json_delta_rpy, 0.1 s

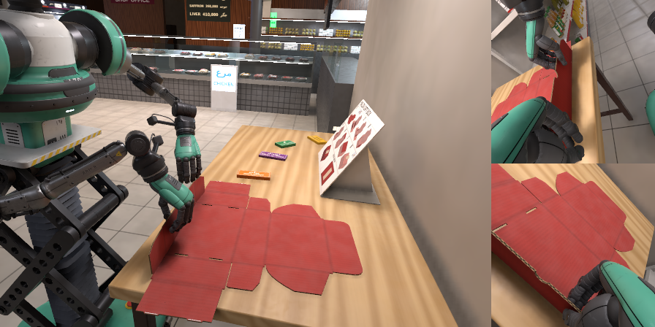R 376 -68 54, -20 -3 -98, 97 16 -20, 0, tips 15 39 122, 19 52 123, 4 51 123, -12 50 122, -27 52 109. L 317 153 63, 1 0 -100, -39 92 0, 2, tips 15 -39 124, 21 -55 125, 4 -55 125, -12 -56 122, -27 -57 109. Base. Camera 649 -660 487, -15 91 -39, 98 18 4

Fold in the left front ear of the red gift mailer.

{"left": {"position": {"x": 11.6, "y": 5.4, "z": -0.1}}}
